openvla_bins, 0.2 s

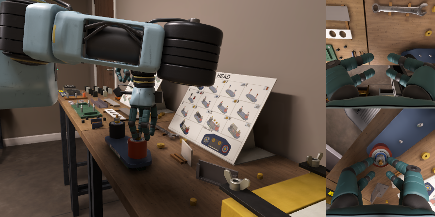R -56 69 727, -3 98 22, 25 -20 95, 26, tips 18 -21 131, 19 21 131, -19 20 131, -19 -21 131. L -152 -104 1061, -2 98 21, 48 19 -86, 24, tips 19 20 109, 19 -20 109, -19 -19 109, -19 20 109. Base. Camera 334, 3 -98 -21

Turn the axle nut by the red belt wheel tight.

128 128 128 128 127 128 60 128 128 128 128 128 128 128 128 128 128 128 128 128 128 128 128 128 128 55 128 128 128 128 128 128 128 128 128 128 128 128 128 128 128
